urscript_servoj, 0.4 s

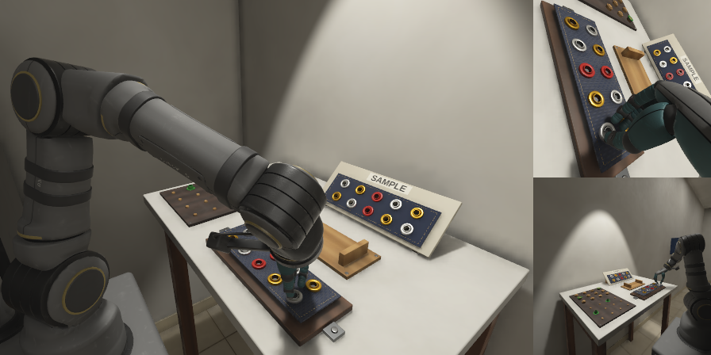R joints -33 12 -93 112 50 79 -110, 340 -199 43, 0 0 -100, 82 57 0, 12, tips 13 27 105, 18 52 106, 3 52 106. Torso joints 380. Base. Camera 106 -458 359, 54 75 -38, 81 -58 0
servoj([-0.5738, 0.2085, -1.6150, 1.9487, 0.8748, 1.3761, -1.9117])
rq_move(216)
set_thumb([0.013, 0.027, 0.105])
set_index([0.018, 0.052, 0.106])
set_middle([0.003, 0.052, 0.106])
set_torso([0.380])
set_base([0.000, 0.000, 0.0000])

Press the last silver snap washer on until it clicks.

servoj([-0.5250, 0.2110, -1.5667, 1.9512, 0.8760, 1.3728, -1.9294])
rq_move(220)
set_index([0.018, 0.051, 0.106])
set_base([0.000, 0.000, 0.0005])
